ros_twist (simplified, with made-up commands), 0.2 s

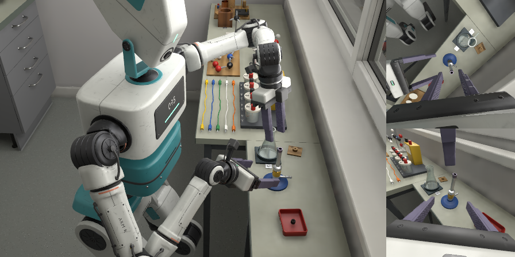R 404 92 88, 43 74 -52, 86 -50 0, 102. L 420 163 200, 19 -4 -98, 41 91 4, 50. Base. Camera 542 -867 967, -29 75 -60, 94 35 -1

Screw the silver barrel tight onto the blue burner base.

right_twist: {linear: {x: 0.000, y: 0.000, z: 0.000}, angular: {x: 0.00, y: 0.00, z: 0.00}}
right_gripper: {position: 0.102}
left_twist: {linear: {x: -0.072, y: 0.013, z: 0.023}, angular: {x: -0.13, y: -0.58, z: 0.00}}
left_gripper: {position: 0.050}
cmd_vel: {linear: {x: 0.000, y: 0.000}, angular: {z: 0.00}}
